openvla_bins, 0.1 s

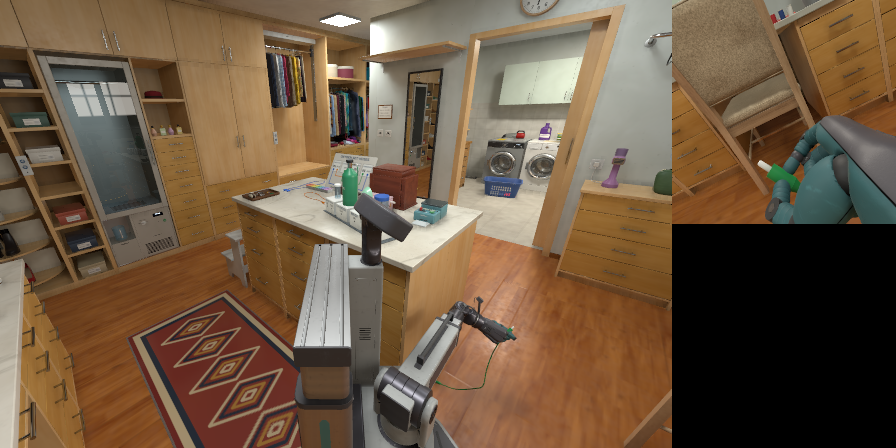R 757 473 1199, 86 29 43, 31 38 -87, 0, tips 19 37 104, 19 59 103, 7 32 69, -8 28 63, -17 31 56. Base. Camera 1475, -3 -92 -39

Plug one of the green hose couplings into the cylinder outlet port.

128 118 125 129 130 124 0 128 128 128 128 128 129 128 128 128 128 128 128 128 128 128 128 128 128
